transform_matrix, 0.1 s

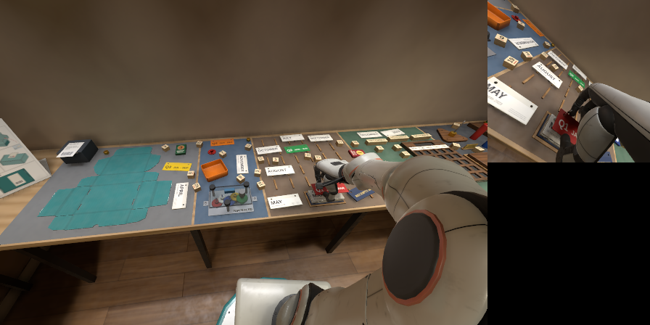R 500 -151 831, 4 -13 -99, 99 12 3, 29, tips 23 32 157, 23 101 159, 9 64 89, -14 61 80, -31 59 73. Base. Camera 23 159 1433, 72 2 -69, 3 -100 0
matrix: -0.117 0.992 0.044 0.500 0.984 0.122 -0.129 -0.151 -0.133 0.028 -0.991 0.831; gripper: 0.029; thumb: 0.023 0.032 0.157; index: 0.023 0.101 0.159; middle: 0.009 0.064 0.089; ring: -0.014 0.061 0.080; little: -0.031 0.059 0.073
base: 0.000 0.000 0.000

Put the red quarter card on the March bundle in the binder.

matrix: -0.117 0.992 0.045 0.500 0.984 0.122 -0.131 -0.151 -0.135 0.029 -0.990 0.812; gripper: 0.014; thumb: 0.023 0.040 0.155; index: 0.024 0.094 0.157; ring: -0.014 0.061 0.079; little: -0.030 0.059 0.073
